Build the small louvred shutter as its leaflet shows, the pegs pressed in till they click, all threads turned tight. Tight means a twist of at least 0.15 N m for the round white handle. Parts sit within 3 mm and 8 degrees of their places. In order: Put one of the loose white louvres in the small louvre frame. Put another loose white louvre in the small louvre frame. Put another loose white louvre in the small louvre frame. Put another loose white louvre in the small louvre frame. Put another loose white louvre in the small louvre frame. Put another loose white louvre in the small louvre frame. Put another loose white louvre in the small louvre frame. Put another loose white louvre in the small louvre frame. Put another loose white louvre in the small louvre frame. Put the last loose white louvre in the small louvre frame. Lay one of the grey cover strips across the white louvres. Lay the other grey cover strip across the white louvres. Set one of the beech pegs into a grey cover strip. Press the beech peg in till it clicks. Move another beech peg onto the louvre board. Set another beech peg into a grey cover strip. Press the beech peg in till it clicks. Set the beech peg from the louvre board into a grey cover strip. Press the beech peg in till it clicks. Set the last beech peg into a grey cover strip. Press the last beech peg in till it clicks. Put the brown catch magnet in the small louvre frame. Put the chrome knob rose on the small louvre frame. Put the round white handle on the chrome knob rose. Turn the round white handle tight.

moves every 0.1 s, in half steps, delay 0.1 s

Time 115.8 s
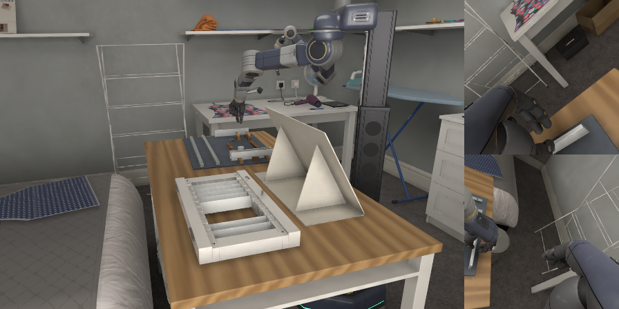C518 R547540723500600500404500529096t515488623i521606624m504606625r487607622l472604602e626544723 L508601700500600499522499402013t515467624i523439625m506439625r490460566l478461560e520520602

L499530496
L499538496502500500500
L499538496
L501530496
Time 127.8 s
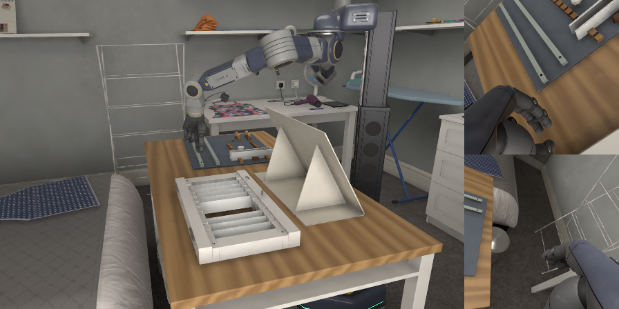C518 R546540723500600500404500529096t515488623i521606624m504606625r487607622l472604602e627544723 L468591545506596474522473406014t515468624i524439625m507439625r490460566l478461559e532505501

L526508622517502506500e481514519
L553514614515502504500e488508512
L575518602515500504500e495502505
L592520590515500504500
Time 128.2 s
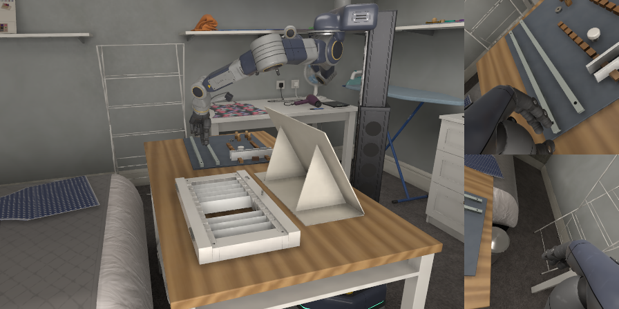C518 R547540723500600500404500529096t515488623i521606624m504606625r487607622l472604602e627544723 L473593573503599485522485404014t515468624i524439625m507439625r490460566l478461559e526508506

L601520582515500504500
L602522580513500504500e482484519
L591520572510500503500e469470535
L575516558510502501500e471480535
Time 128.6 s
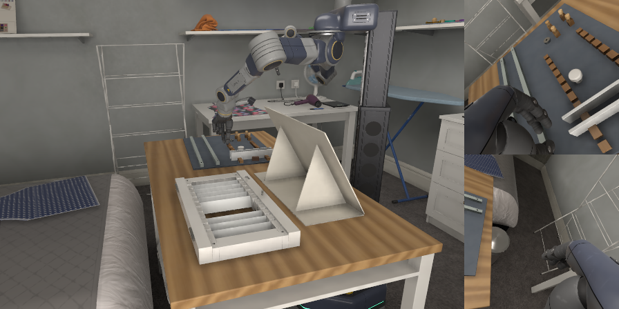C518 R547540723500600500404500529096t515488623i521606624m504606625r487607622l472604602e626544723 L497598595500600496522496403014t515468624i524439625m507439625r490460566l478461559e522504511

L552510537508500501500e484500518
L524504515e495504505
Le498504502
hold
